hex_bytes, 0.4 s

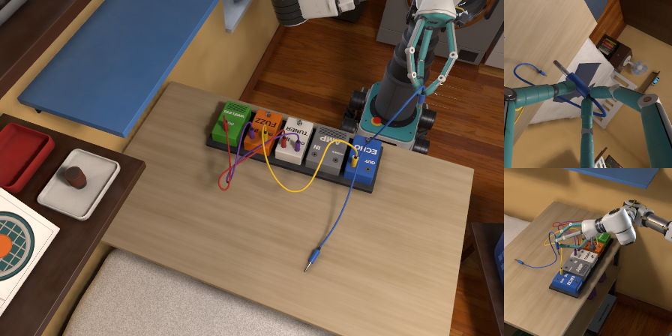R 355 707 645, -16 54 -82, -10 -84 -53, 16, tips 0 -25 200, 7 5 201, -9 3 201. Base. Camera 1842, -2 84 53, 100 2 0

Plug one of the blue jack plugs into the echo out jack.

96A8197B37FE80E7F9FDF800800800800800800800800800800800800
